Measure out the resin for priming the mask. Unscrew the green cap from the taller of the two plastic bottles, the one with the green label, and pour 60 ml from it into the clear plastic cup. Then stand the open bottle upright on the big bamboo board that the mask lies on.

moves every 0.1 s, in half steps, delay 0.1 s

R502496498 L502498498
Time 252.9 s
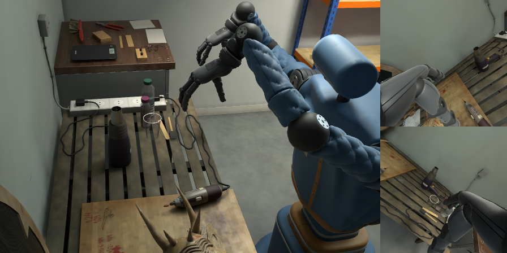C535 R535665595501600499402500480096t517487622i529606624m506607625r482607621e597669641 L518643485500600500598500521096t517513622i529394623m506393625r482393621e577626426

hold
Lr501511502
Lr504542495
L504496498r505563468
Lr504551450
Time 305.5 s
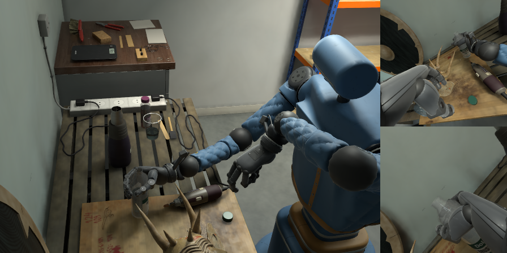C535 R468710456461502408408499539012t517527622i525561623m506549623r487556620e563723545 L552696457500600500588500548052t517488624i527419625m506419625r487460566e593625396

Rt500499500i500501500m500501500r500501500
hold
Rt500501500i500501501m500502501r500502500
Rt500501500i500502500m500502500r500503500
Rt501500500i500504500m500505500r499506500
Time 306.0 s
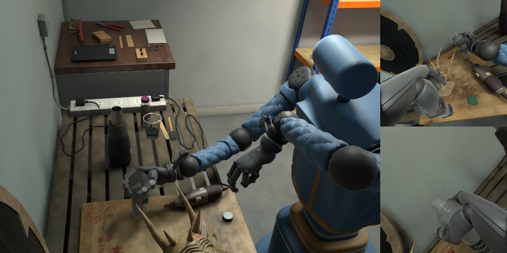C535 R468710456461502408408499539020t517521622i525564623m506551623r487557620e563723545 L552696457500600500588500548052t517488624i527419625m506419625r487460566e593625396

Rt500493500i501512500m500514500r499512501
Rt500486501i502521501m500526500r499517501
Rt500479500i502525500m500525501r498520501
Rt500479500i502519500m500522501r498522500
Rt500485500i501515500m500522500r498520500
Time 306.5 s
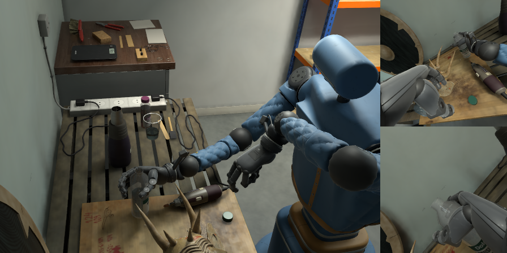C535 R468709456461502408408499539057t517507623i527586624m506576624r485576621e563723545 L552696457500600500588500548052t517488624i527419625m506419625r487460566e593625396

Ri501509501m500517500r499515500
Rt500498501i500503501r499509500
Rt500501500i500498500
hold
Rt500502500
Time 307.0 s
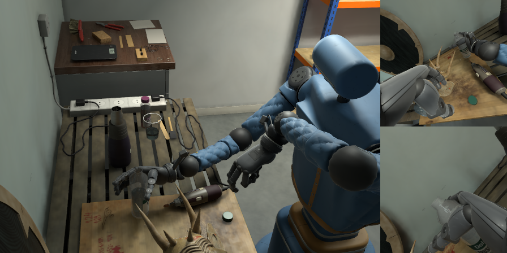C535 R468710456461502408408499539089t517493624i528599625m506598624r483599621e563723545 L552696457500600500588500548052t517488624i527419625m506419625r487460566e593625396

hold
hold
R503496506
R505496511
R510498521
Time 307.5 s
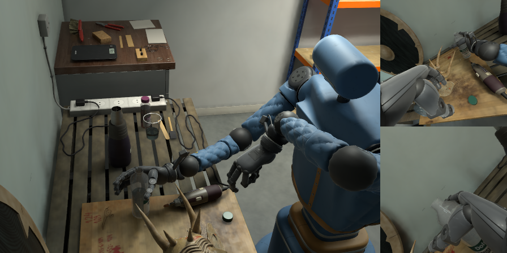C535 R468709456461502408408499539088t517494623i528599625m506599624r483599621e563723546 L552696457500600500588500548052t517488624i527419625m506419625r487460566e593625396

R515496530
R520494540
R523490549
R524488555
R526482555e502506562
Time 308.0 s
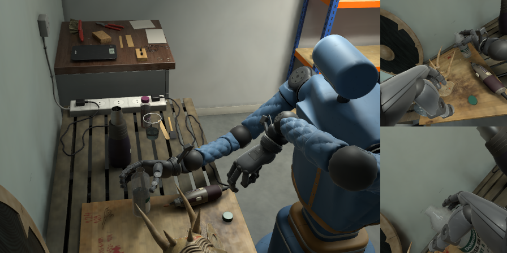C535 R473709467460502408408499540088t517494623i528599625m506599624r483599621e565727559 L552696457500600500588500548052t517488624i527419625m506419625r487460566e593625396

R523480547e500500556
R518480538e500498542
R513484526e499498528
R508488517
R505490509
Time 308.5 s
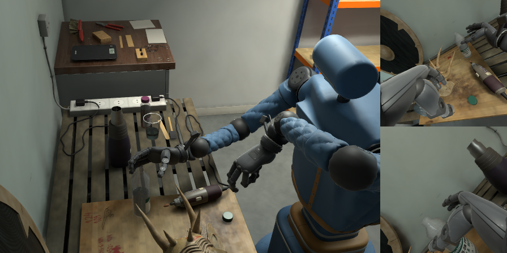C535 R477705477460502408408499540088t517494623i528599625m506599624r483599621e565727570 L552697457500600500588500548052t517488624i527419625m506419625r487460566e593626396

hold
hold
hold
hold
hold
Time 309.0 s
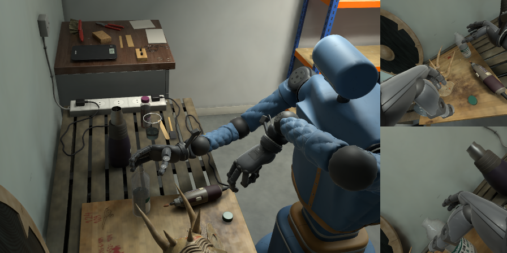C535 R477704478461502408408499539088t517494623i528599625m506599624r483599621e565727571 L552696457500600500588500548052t517488624i527419625m506419625r487460566e593626396

hold
hold
R505494507
R508490517
R512486535
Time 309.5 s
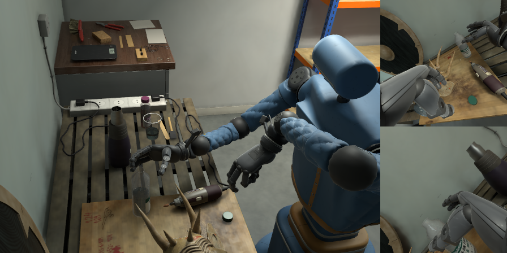C535 R478704478461502408408499539088t517494623i528599625m506599624r483599621e565727571 L552696457500600500588500548052t517488624i527419625m506419625r487460566e593626396

R517482550
R520480554
R521482552e506490555
R514484540e504488543
R510488523
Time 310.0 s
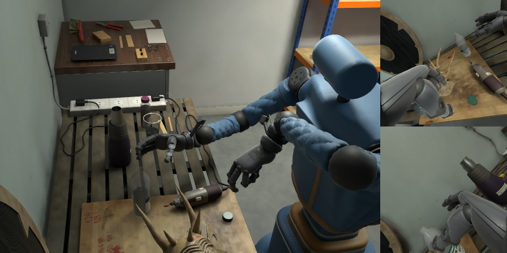C535 R482701491460502408408499540088t517494623i528599625m506599624r483599621e567726584 L552696457500600500588500548052t517488624i527419625m506419625r487460566e593626396

R507492511
hold
R502498500
hold
hold
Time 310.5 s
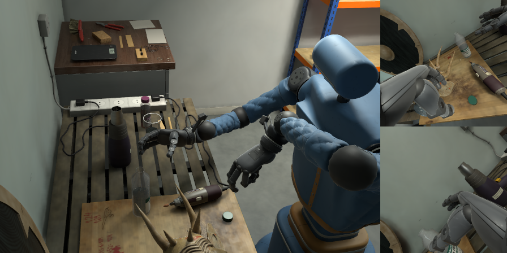C535 R483699494460502408408499540088t517494623i528599625m506599624r483599621e568725587 L552696457500600500588500548052t517488624i527419625m506419625r487460566e593626396

hold
hold
hold
hold
hold
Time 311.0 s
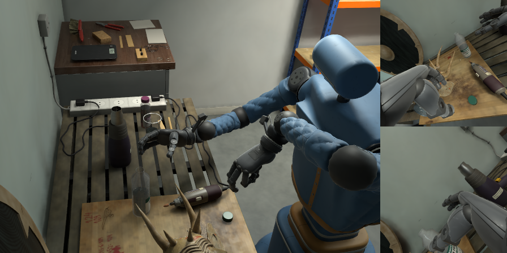C535 R483699494460502408408499540088t517494623i528599625m506599624r483599621e568725587 L552696457500600500588500548052t517488624i527419625m506419625r487460566e593625396

hold
hold
hold
hold
hold
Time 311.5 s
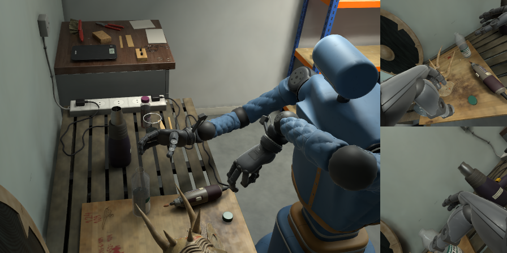C535 R483699494460502408408499540088t517494623i528599625m506599624r483599621e568725587 L552696457500600500588500548052t517488624i527419625m506419625r487460566e593625396

hold
hold
hold
hold
hold
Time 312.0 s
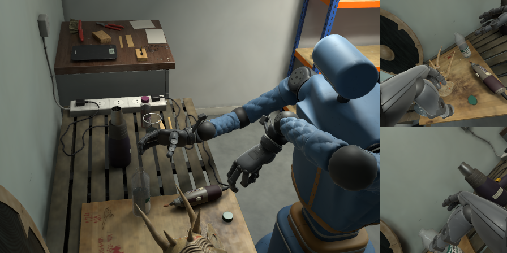C535 R483699494460502408408499540088t517494623i528599625m506599624r483599621e568725587 L552696457500600500588500548052t517488624i527419625m506419625r487460566e593625396

done
